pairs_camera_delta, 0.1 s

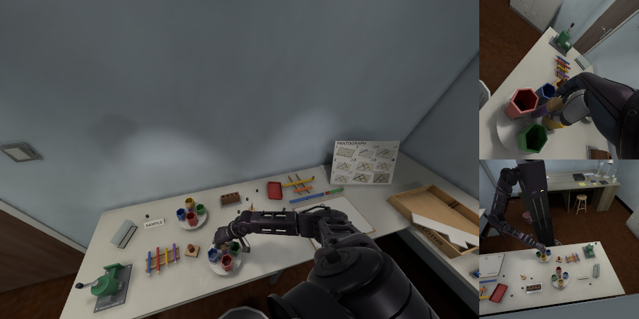R -68 367 679, 1 74 67, -100 4 -3, 22, tips 12 22 104, 20 56 105, 4 56 105, -9 36 47, -18 35 43. Base. Head -31 42. Camera 873, 0 -74 -67

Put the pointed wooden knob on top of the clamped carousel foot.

position x=-1 y=+1 z=+0 rotation rx=+0.0 ry=+20.0 rz=+18.2 grip=-15 thumb thumb_x=+3 thumb_y=+17 thumb_z=-5 index index_x=-1 index_y=-9 index_z=-2 middle middle_x=+0 middle_y=-8 middle_z=-3 ring ring_x=+0 ring_y=+0 ring_z=+0 little little_x=+0 little_y=+0 little_z=+0 | base forward=+0 left=+0 turn_left=+0.0
